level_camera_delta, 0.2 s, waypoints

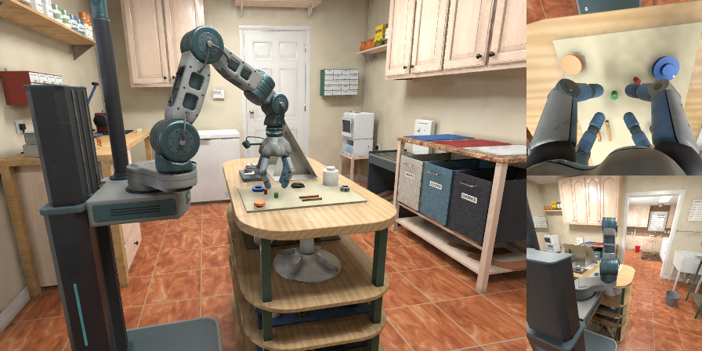R 35 289 1048, 0 100 0, 65 0 76, 56, tips 0 -38 157, 38 0 157, 0 37 157, -38 0 157. Base. Camera 356, -1 25 97, 100 2 0

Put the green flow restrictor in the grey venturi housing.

R501506501500500500488t500508500i492500500m500492500r509500500 B500500500
